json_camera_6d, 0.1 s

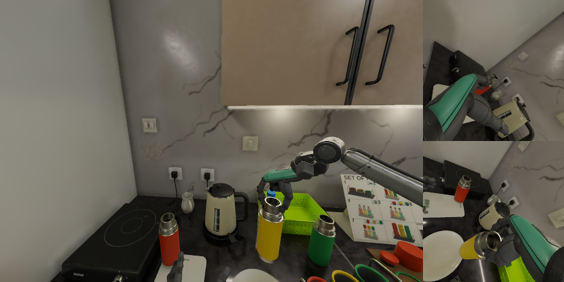R 188 193 432, 0 97 23, -67 -17 72, 39, tips 15 20 124, 24 75 126, 6 74 125, -10 43 56, -22 42 51. L -22 299 339, 27 -22 94, 96 5 -26, 96, tips 15 12 123, 21 -106 124, 4 -106 125, -13 -107 122, -28 -104 102. Base. Head 6 11. Camera 597, 0 -97 -23
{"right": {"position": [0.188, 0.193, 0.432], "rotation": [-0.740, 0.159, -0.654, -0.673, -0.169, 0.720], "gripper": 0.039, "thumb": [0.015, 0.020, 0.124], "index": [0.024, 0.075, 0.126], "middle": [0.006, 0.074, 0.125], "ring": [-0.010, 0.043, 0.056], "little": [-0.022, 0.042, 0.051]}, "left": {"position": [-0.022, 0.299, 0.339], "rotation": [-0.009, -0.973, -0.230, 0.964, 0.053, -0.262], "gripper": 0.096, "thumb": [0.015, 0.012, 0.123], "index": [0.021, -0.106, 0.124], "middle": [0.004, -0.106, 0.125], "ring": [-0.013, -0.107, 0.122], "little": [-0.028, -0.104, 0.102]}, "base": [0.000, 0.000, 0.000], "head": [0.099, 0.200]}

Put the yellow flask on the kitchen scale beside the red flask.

{"right": {"position": [0.134, 0.189, 0.446], "rotation": [-0.740, 0.157, -0.654, -0.673, -0.171, 0.719], "gripper": 0.024, "thumb": [0.018, 0.049, 0.116], "index": [0.022, 0.060, 0.123], "middle": [0.005, 0.061, 0.121], "ring": [-0.011, 0.043, 0.055], "little": [-0.021, 0.042, 0.051]}, "left": {"position": [-0.022, 0.299, 0.338], "rotation": [-0.009, -0.973, -0.231, 0.964, 0.053, -0.262], "gripper": 0.096, "thumb": [0.015, 0.012, 0.123], "index": [0.021, -0.106, 0.124], "middle": [0.004, -0.106, 0.125], "ring": [-0.013, -0.107, 0.122], "little": [-0.028, -0.104, 0.102]}, "base": [0.000, 0.000, 0.000], "head": [0.100, 0.200]}
